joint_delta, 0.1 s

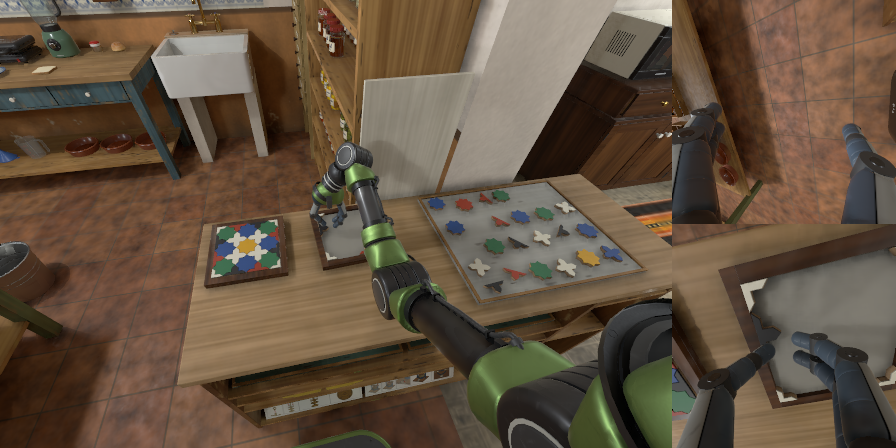R joints -3 44 68 40 -102 110, 706 -122 857, 0 -2 -100, -9 -100 2, 18, tips 0 -18 145, 12 17 146, -12 17 146. L joints 73 -21 119 0 -112 -1, 166 492 650, 13 42 -90, -27 -85 -44, 126, tips 0 75 145, 12 -74 147, -12 -74 146. Torso joints 494. Base. Head -12 47. Camera 112 -15 1499, 66 -14 -73, -21 -98 0

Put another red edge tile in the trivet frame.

R558422656489484606501t500500500i500500500m500500500 Lt500500500i500500499m500500500 B500500500
